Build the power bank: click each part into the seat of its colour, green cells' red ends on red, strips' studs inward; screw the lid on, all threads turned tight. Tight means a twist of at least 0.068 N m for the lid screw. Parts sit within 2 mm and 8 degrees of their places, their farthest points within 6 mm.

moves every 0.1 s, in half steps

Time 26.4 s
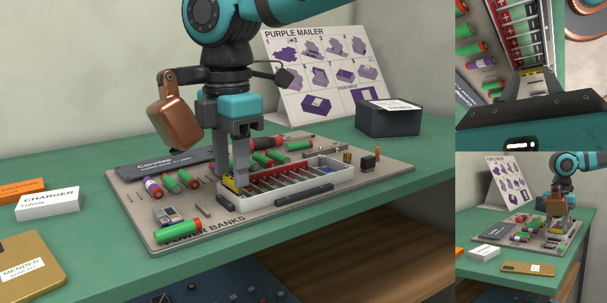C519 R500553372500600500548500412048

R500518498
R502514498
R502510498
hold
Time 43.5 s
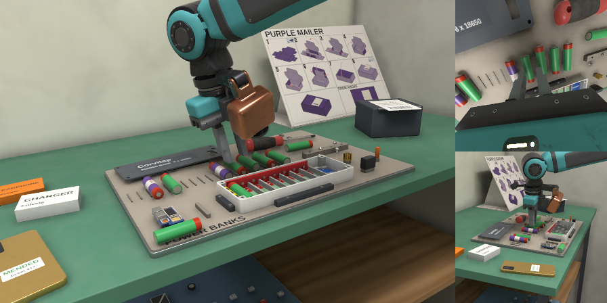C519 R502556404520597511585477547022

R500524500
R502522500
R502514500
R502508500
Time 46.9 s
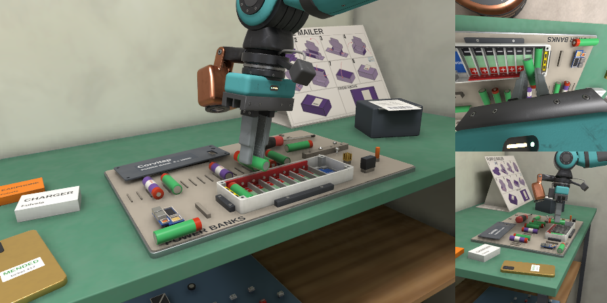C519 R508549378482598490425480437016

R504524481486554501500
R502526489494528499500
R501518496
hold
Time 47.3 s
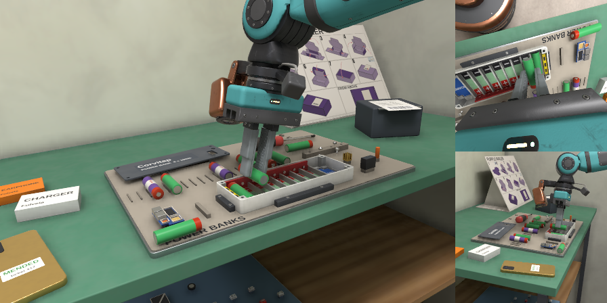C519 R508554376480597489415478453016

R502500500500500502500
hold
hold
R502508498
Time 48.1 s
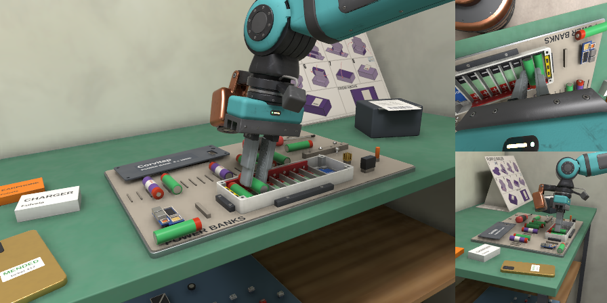C519 R508558376480597489415477453016

R502510498500500500510
R500504500500500500506
hold
hold
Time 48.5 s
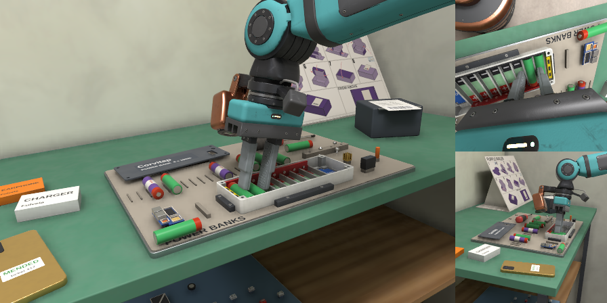C519 R508559376480597489415477453026

hold
hold
R502498500
R502490500
R506482501
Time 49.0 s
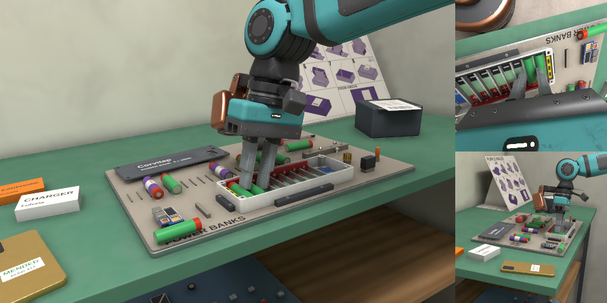C519 R508558376480597489415477453022

R516480507
R525486511
R522500510
R513510505
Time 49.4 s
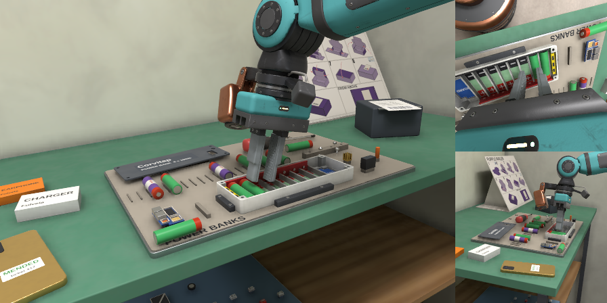C519 R511557378479597489415477453022

R506516501
R502518500
R502516500
R500516498
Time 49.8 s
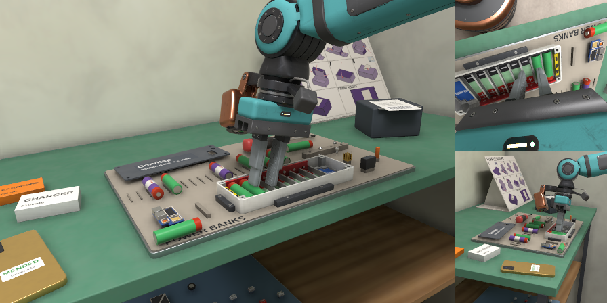C519 R512559378479597489415476453023

R500518498
hold
hold
R500506498
R500494500
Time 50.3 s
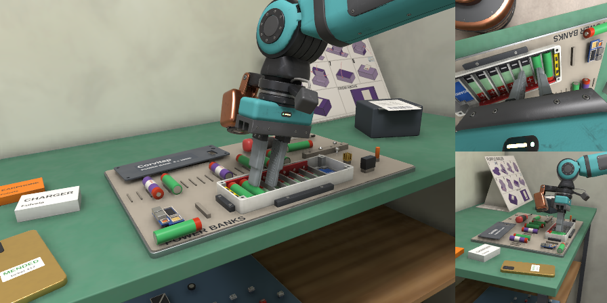C519 R512559378478597488415475453023

R500474500
R496456501
R480450502
R459460508
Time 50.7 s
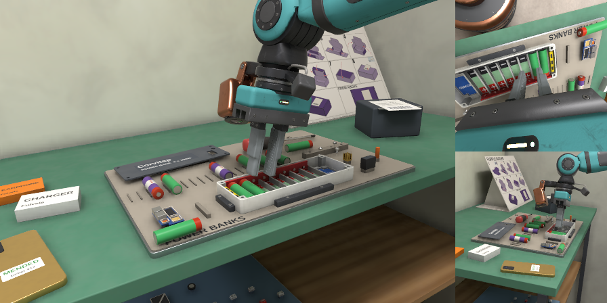C519 R511553378479597489415477453022

R428476519
R407490523
R393496526
R389498527
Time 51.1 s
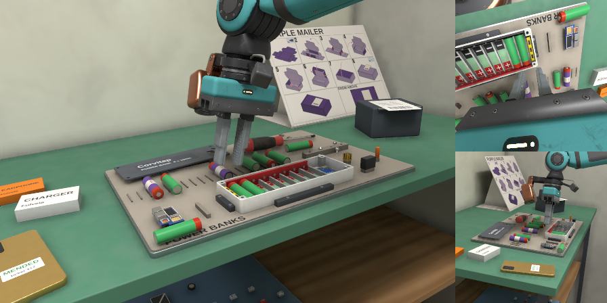C519 R496550382480597489415477453022

R391498526
R397502525498502500500
R417512521
R440522514
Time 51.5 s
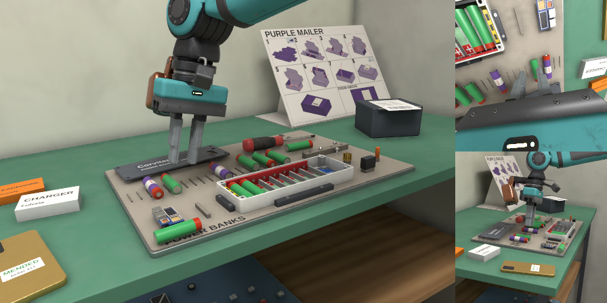C519 R478551387481597488414477454022

R467526507500500502500
R488524502
R498516500
hold
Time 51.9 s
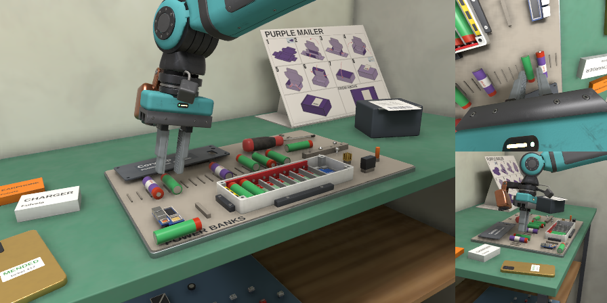C519 R473556388480597488415477454022

hold
hold
R504506499
R504516499
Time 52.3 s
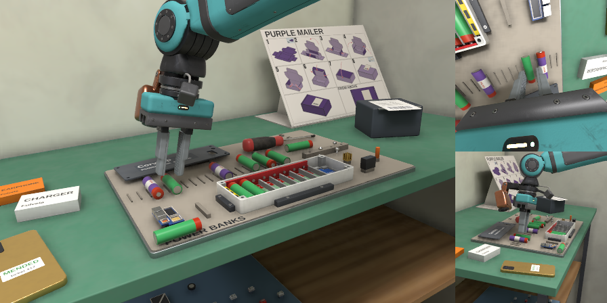C519 R473557388480597489415477454022

R504522499
R502520500
R502514500
R502510500
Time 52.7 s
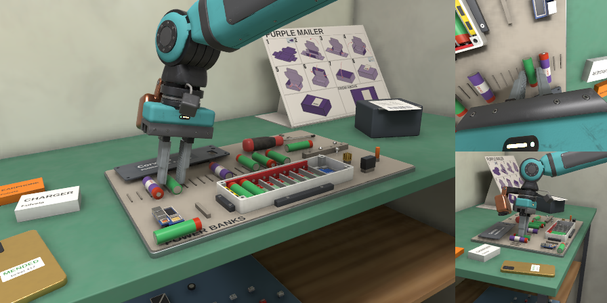C519 R473560388480597489415477454022

hold
hold
hold
R502496500500500500478
hold
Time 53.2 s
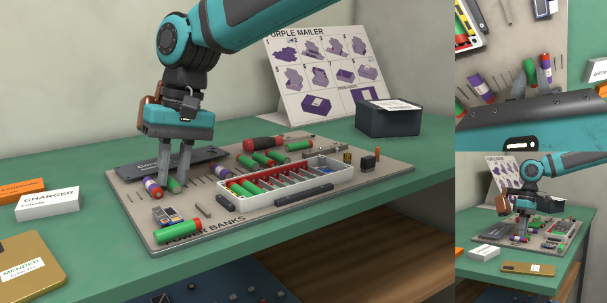C519 R473561388480597489415477454017

hold
hold
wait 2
R502486498
R502474498
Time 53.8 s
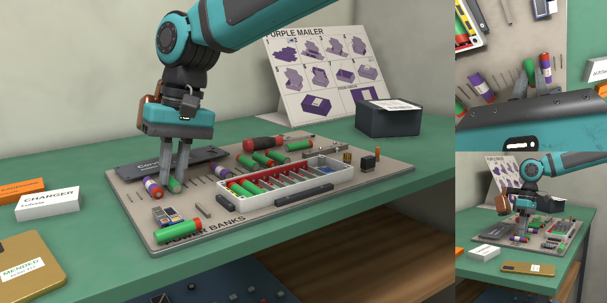C519 R473560388480597488415477454016

R502454500
R506442499
R518442496
R535450491
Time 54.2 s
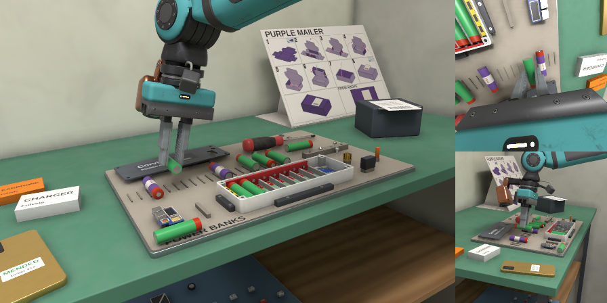C519 R475551388480597489415477453016

R564470483
R589484478
R609494472
R617496472
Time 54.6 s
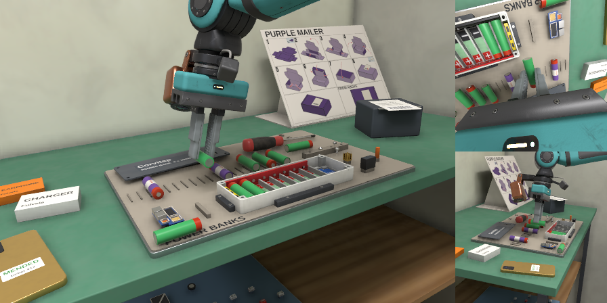C519 R490548384479597488415476454016

R617498472
R613500473
R597510474
R575520478
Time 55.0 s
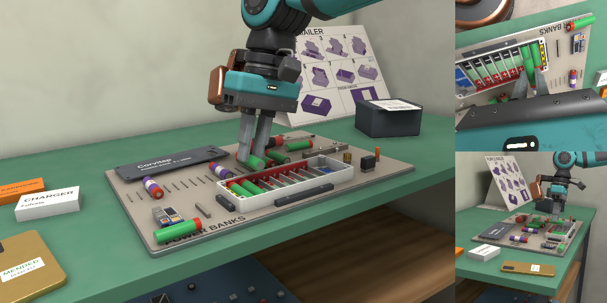C519 R509549380479597488415476454016

R545526489
R522524496
R508514498
hold
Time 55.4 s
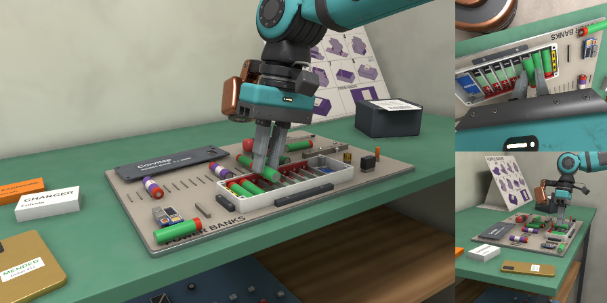C519 R513553379480597488415477454016

R502498498
hold
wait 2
R500510498
R500522498502500502500
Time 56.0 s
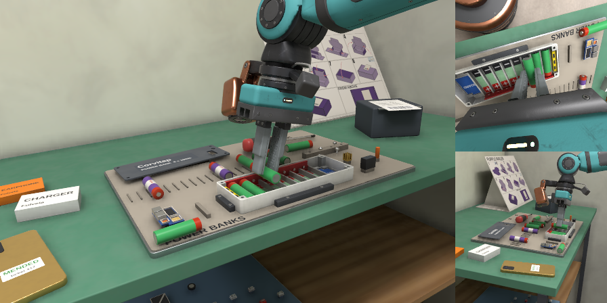C519 R513554379480597488415477454016

R500526498
R502522500
R502514500
R500510500500500500510
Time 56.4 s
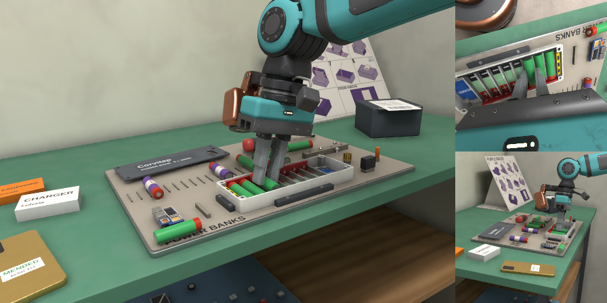C519 R513558379479597489415477453016

R500504498500500500506
hold
hold
R502498500
R504492499
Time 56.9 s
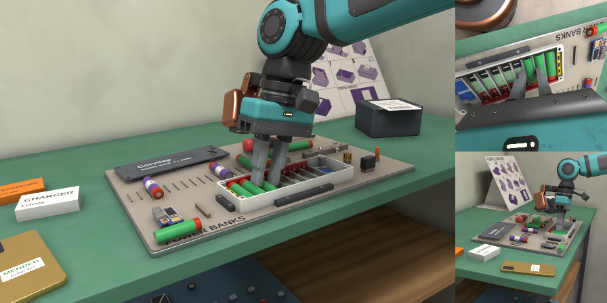C519 R513559379479597489415477453022

R506484501
R515480505
R523486512
R522498510
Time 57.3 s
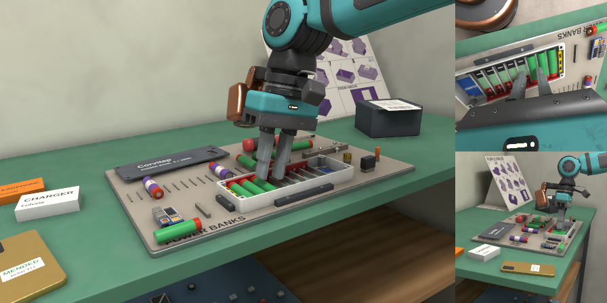C519 R515556380479597489415477453022

R513508505
R506516501
R502518500
R502518500
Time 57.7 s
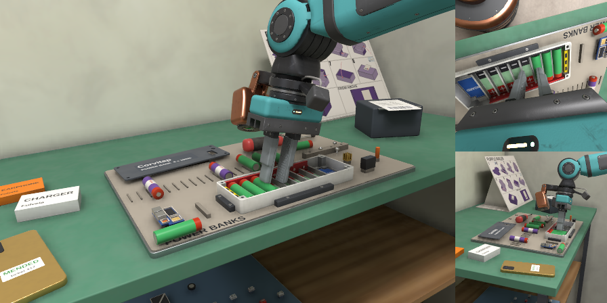C519 R516558381479597489415476453023

R502518498
hold
hold
hold
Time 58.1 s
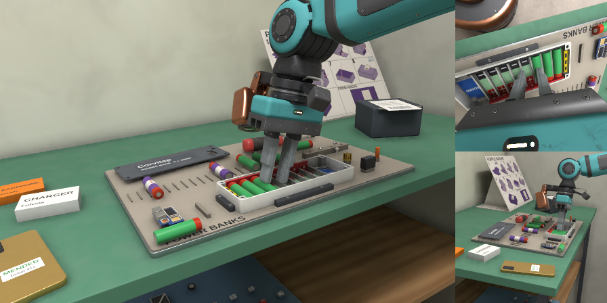C519 R516559381478597489415475454023

R502504498
R500490498
R499468496501502496500
R492448491501510496500
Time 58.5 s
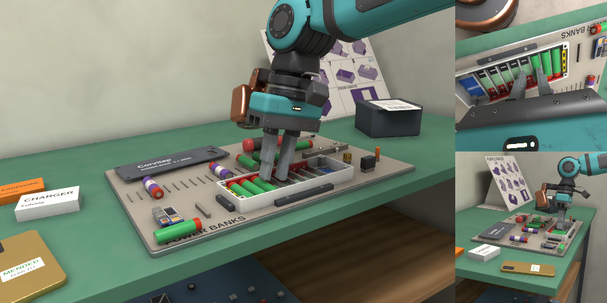C519 R516556381479597489414476454022

R474450473501532494500
R452466453502558491500
R435484440502576491500
R428492435503584493500
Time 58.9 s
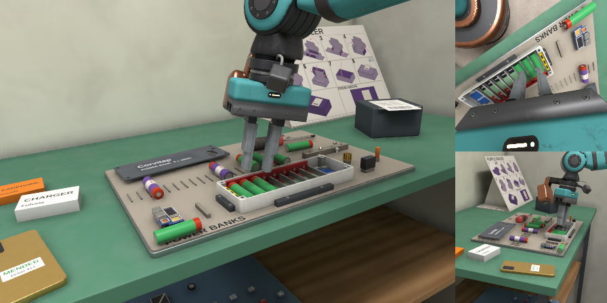C519 R508550373482598497403482486022

R425496434501588496500
R425498432502588498500
R425498432502588500500
R425498432503588504500
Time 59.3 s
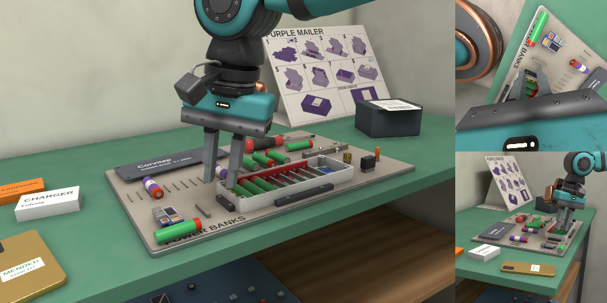C519 R494550361485599508409483537022

R427498431503588505500
R427500433504586507500
R434510438504578507500
R442522449504566507500
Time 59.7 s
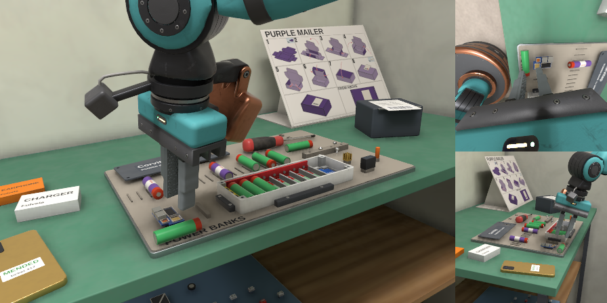C519 R483551351487598517434479572022

R465528466503544505500
R484528483501522504500
R499518494
hold
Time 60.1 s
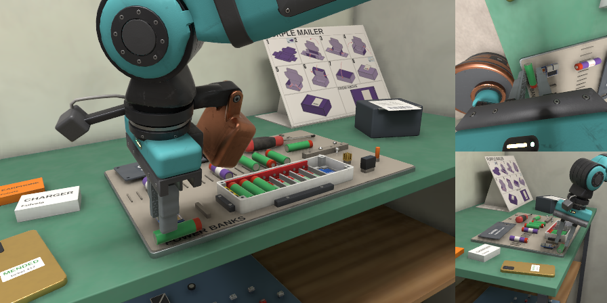C519 R478556347489597521450477584022

hold
hold
R502508500
R500516500
R500522500
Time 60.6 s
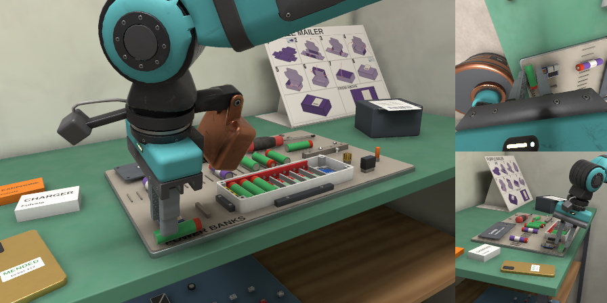C519 R478557347488597520450477583022

R500520500
R502516500
R502510500
hold
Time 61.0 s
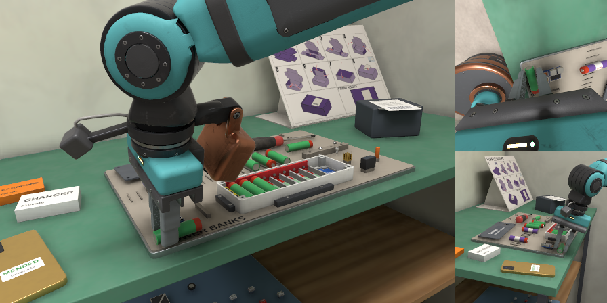C519 R478561347488597520450477583022

hold
R502498498500500500478
hold
hold
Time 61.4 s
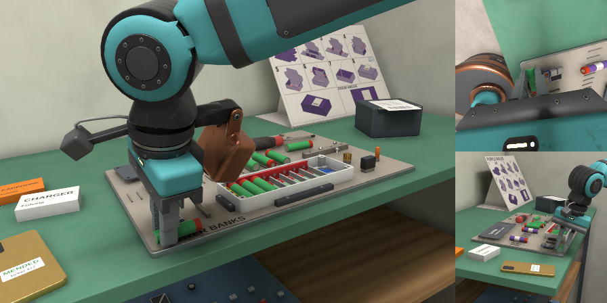C519 R478561347488597520450477583016

hold
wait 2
R502486500
R502474500
R502454500
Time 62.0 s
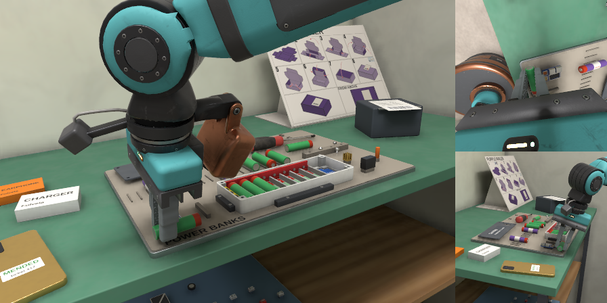C519 R478558347488597520450477583016

R504444501500498500500
R516442509498488498500
R530450518497472496500
R552468536497446495500
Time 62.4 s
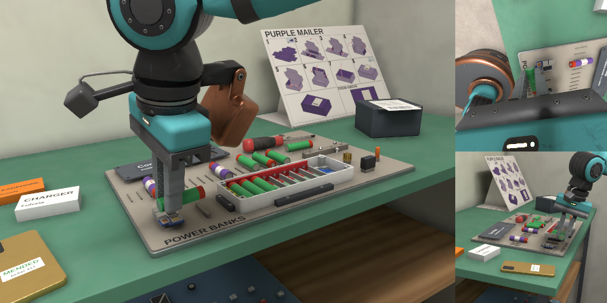C519 R481550349488598518441479578016

R569482549497426495500
R581494559495416495500
R585498558497412495500
R585500558497412496500
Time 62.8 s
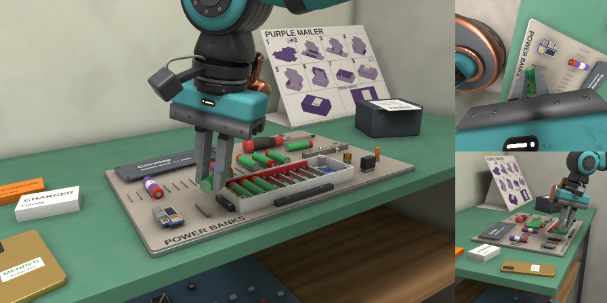C519 R495549359484599507410483540016

R583498558498412500500
R583498558498412502500
R583498558499412504500
R583500556502412508500
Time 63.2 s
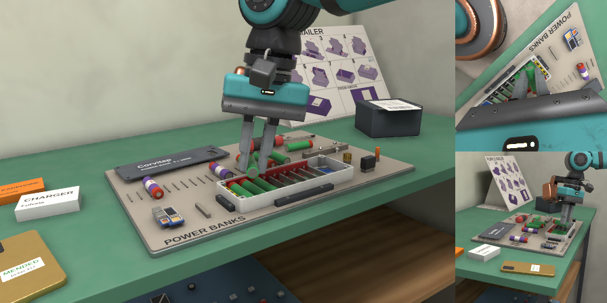C519 R509548370481598496402481489016

R574508552502422508500
R562518544502434508500
R541524528501456506500
R521524514500476502500
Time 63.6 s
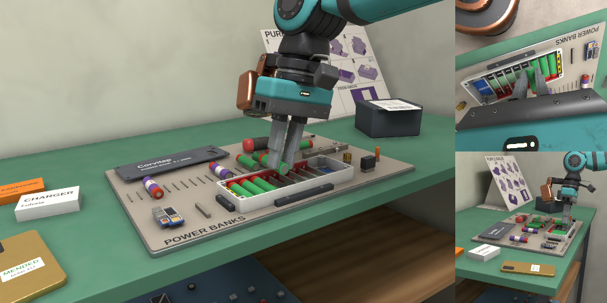C519 R519552377479597489414476455016

R509516502
R504508499
hold
hold
hold
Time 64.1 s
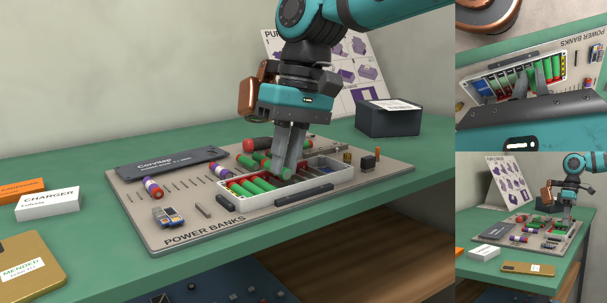C519 R520554377480597489415477453016

R500508498
R500520498
R502526498500500502500
R502522498
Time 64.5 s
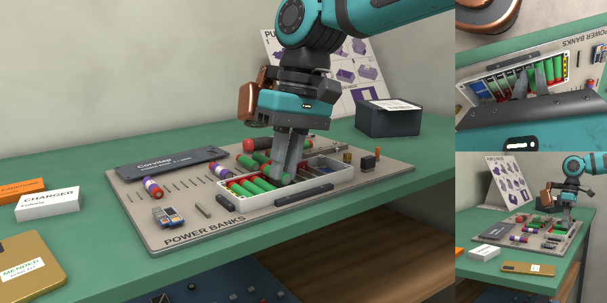C519 R519557377480597489415477453016

R502514498
R502508498500500500510
R500504500500500500506
R502498500
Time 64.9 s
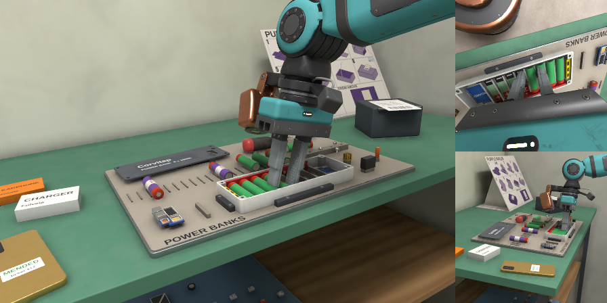C519 R520559377479597489415476453022

R502490502
R503484505
R509482516
R514488528
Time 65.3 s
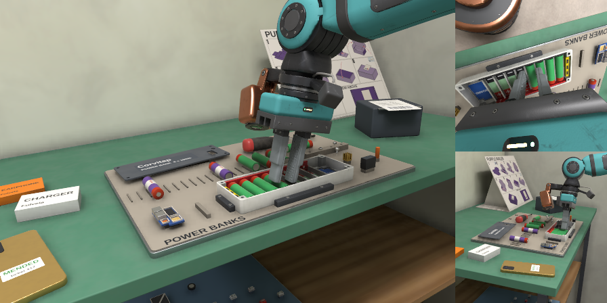C519 R520557379479597489415476453022

R513498526
R509508514
R505516503
R502520500
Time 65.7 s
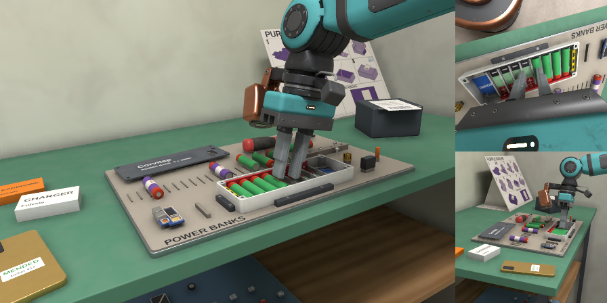C519 R522558382479597489415476453022

R500518500
R500516500
R500518500
hold
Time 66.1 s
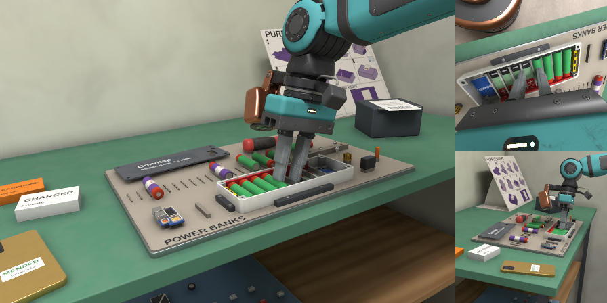C519 R522559382478597488415475453023

hold
R500504500
R500488500
R500468500504498497500
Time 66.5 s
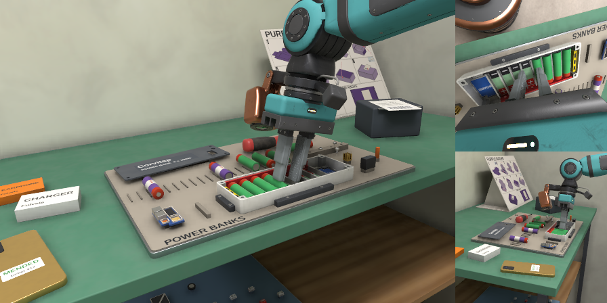C519 R522558382478597488415475453022

R498450502505490497497
R498450509510466498500
R496464519516440497500
R496482529522410496500
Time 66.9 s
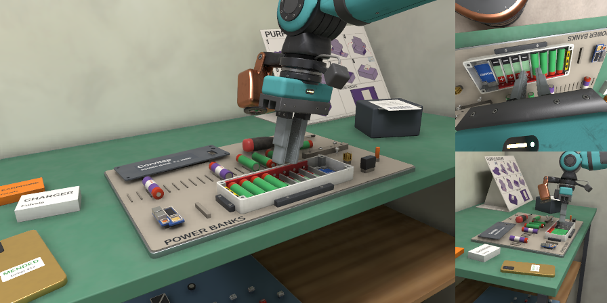C519 R521551384482598490424479438019

R493492536525392495500
R494498538524380495500
R494498538523378491500
R494498538518376490500
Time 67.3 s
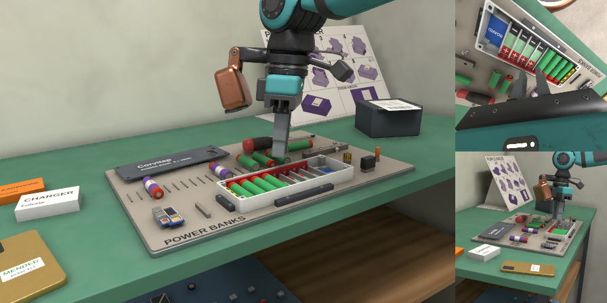C519 R520550390491599495481493402019

R492498538516376489500
R492498540512374487500
R492498538509374484500
R494498538507374482500
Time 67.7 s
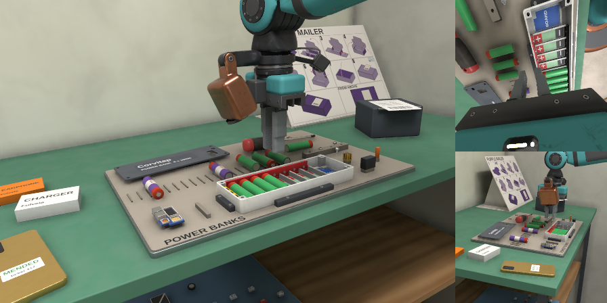C519 R518550398501600500554500416019

R494498538504376481500
R494498538500376480500
R492498540498376478500
R492498538493378477500
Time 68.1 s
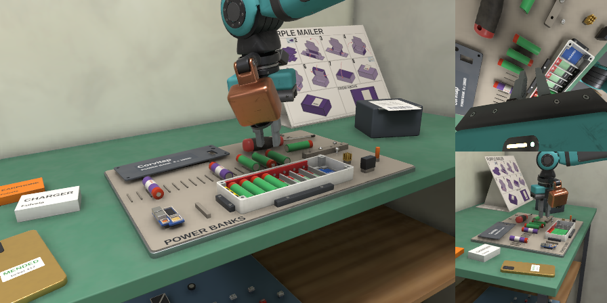C519 R517550405511599505597491476019

R494502538491382475500
R494510532491400477500
R497520523492424481500
R498528513496454489500
